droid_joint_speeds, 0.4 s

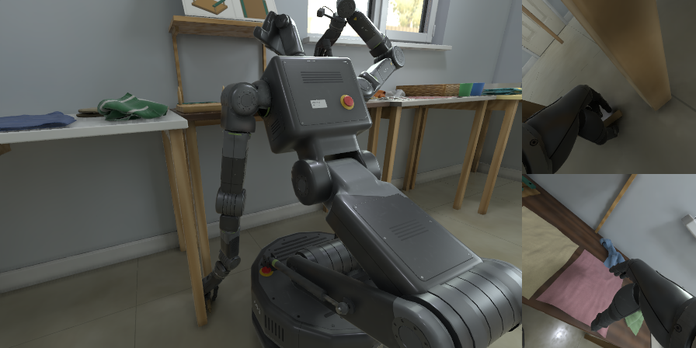R joints 169 62 -68 118 -69 115 -118, 401 -262 954, 0 0 -100, 100 0 0, 96, tips 15 -12 123, 21 106 124, 4 106 125, -13 107 122, -28 104 102. L joints 31 10 -29 23 -44 -40 148, 290 369 15, 0 0 -100, -17 -99 0, 16, tips 14 -25 124, 15 -68 125, 6 -44 74, -10 -40 66, -21 -39 59. Torso joints 5. Base. Camera -564 480 848, 87 -38 -32, -41 -91 -3

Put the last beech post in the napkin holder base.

[0.00, 0.00, 0.00, 0.00, 0.00, 0.00, 0.00, 0.00, 0.000, 0.000, 0.000, 0.000, 0.000, 0.000, 0.000, 0.000, 0.000, 0.000, 0.000, 0.000, 0.000, 0.000, 0.000, 0.01, 0.00, 0.00, -0.01, -0.01, 0.01, 0.01, 0.90, 0.001, -0.011, 0.000, 0.001, 0.014, 0.000, 0.003, 0.000, 0.000, 0.000, 0.000, 0.000, 0.000, 0.000, 0.000, 0.000, 0.000, 0.000, 0.000]
